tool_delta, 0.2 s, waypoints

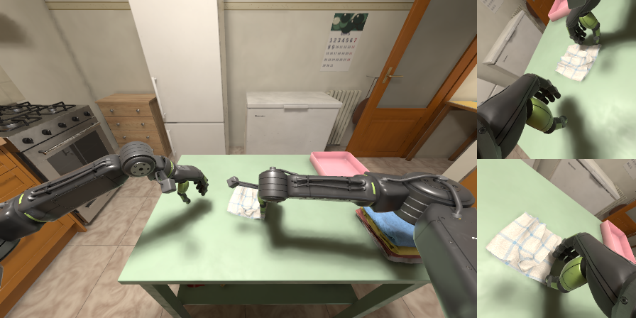R 90 462 364, 0 100 -1, 23 1 97, 39, tips 15 20 124, 21 73 125, 4 74 125, -12 74 121, -28 76 109. L -142 407 358, 0 100 1, -72 0 -69, 38, tips 14 -20 124, 21 -73 125, 4 -73 125, -13 -74 121, -28 -76 109. Base. Camera 1309, 0 58 81, 100 0 0

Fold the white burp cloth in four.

R501498509t499500500i500500500m499500500r500500500l500500500 L500500500500500500501t500501499i500500500m500500500r500500500l500500500 B500500500
